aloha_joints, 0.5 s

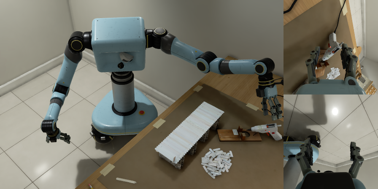R joints 27 26 89 25 -115 -1, 424 -406 402, -31 0 -95, 0 -100 0, 104. L joints 102 40 34 13 -88 -114, 708 687 844, 49 20 -85, 84 15 52, 64. Torso joints 114. Camera 1551 58 1764, -75 4 -67, 6 100 -1
[1.785, 0.700, 0.594, 0.225, -1.543, -1.983, 0.62, 0.469, 0.448, 1.549, 0.445, -2.008, -0.009, 1.00, 0.114]

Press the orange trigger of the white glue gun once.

[1.684, 0.803, 0.636, 0.561, -1.487, -1.773, 0.62, 0.469, 0.448, 1.549, 0.444, -2.008, -0.009, 1.00, 0.114]
